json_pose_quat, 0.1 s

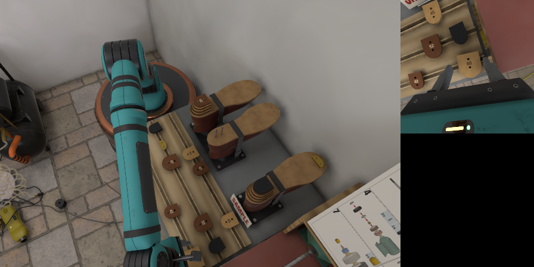R 886 -315 814, 13 43 -89, 96 -30 0, 70. Camera 982 -348 1707, -40 31 -86, 61 79 0
{"arm": {"position": [0.886, -0.315, 0.814], "rotation": [0.138, -0.783, -0.577, -0.185], "gripper": 0.070}}

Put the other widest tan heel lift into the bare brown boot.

{"arm": {"position": [0.887, -0.315, 0.810], "rotation": [0.139, -0.783, -0.577, -0.186]}}
